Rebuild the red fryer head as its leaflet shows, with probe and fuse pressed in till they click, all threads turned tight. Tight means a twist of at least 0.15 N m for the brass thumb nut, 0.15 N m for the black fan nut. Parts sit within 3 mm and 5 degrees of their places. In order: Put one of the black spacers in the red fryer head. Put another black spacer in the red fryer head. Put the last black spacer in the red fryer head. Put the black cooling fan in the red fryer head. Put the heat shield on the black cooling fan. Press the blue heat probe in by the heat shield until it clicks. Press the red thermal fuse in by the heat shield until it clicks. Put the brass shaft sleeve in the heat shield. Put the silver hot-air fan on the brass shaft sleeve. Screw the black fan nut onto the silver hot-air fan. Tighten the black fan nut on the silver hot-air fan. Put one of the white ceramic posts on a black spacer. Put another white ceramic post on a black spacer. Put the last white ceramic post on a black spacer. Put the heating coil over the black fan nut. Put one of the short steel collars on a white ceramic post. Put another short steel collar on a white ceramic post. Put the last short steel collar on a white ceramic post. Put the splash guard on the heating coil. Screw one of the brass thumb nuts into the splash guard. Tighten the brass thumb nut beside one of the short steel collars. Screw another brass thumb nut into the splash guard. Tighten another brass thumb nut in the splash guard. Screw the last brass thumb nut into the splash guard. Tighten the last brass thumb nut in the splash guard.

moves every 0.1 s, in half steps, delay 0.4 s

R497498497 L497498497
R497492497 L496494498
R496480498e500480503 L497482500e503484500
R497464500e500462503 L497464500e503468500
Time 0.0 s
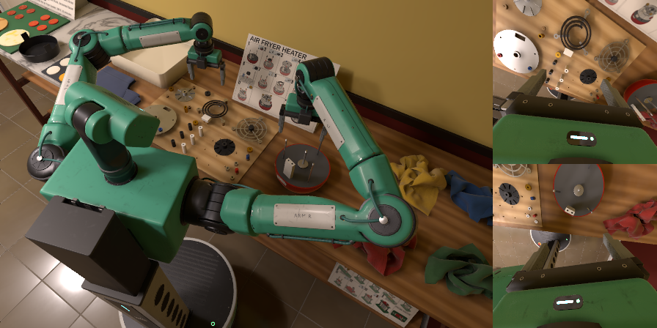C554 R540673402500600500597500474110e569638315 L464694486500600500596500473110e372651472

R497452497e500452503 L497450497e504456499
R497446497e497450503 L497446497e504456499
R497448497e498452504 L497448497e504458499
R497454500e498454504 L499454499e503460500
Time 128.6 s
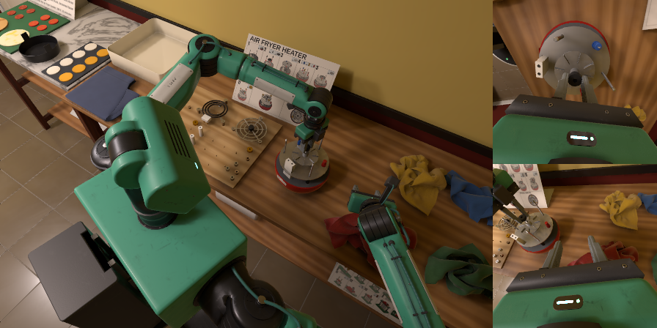C554 R589696367523559577596500471052e591673234 L554715421500600500579500561026e468643454

L497510500
L496506501499500499500
L496502501
hold
hold
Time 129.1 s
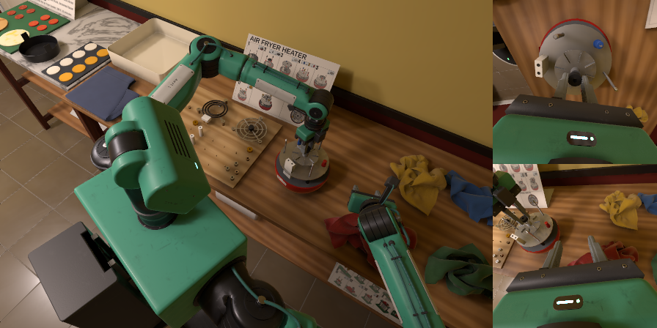C554 R589696367523559577596500471052e591673234 L555717421499600499579501561025e469644453

L496502501500544500500
L497502500500588500500e503510500
L497502500500606500500
L497502500500608500500
L497502500500608500500e503512500
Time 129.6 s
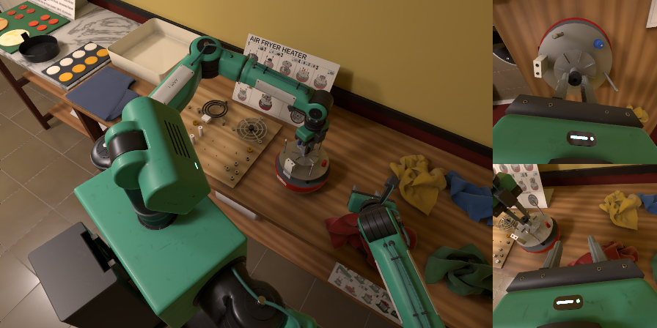C554 R589696367523559577596500471052e592673234 L555717421499600499581501559025e469645453

L497502500500608500500
L499502501500610500500
L499502501500610500500e503514500
L500502500501610499500
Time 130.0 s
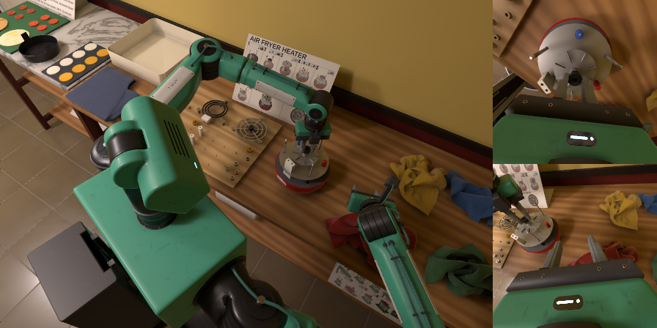C554 R589696367523559577596500471052e591673234 L554717421499600499599501487025e469647454

L500500500501610499500e504508499
L500500500500608500500
L500500500500608500500e504508499
L499500499500610500500
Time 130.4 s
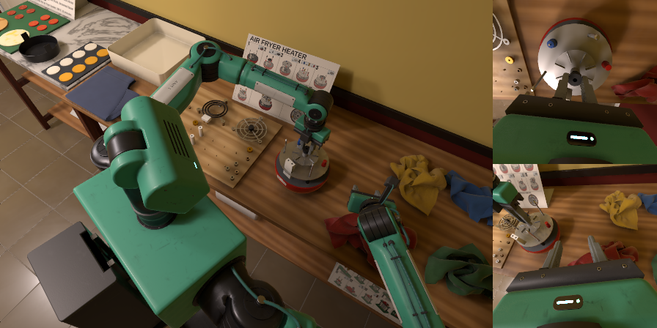C554 R589696367523559577596500471052e591673234 L554717421499600500561501421025e469649454

L500500497500610500500
L500500497500610500500e504510499
L500500497500610500500
L500500497500610500500e500506500
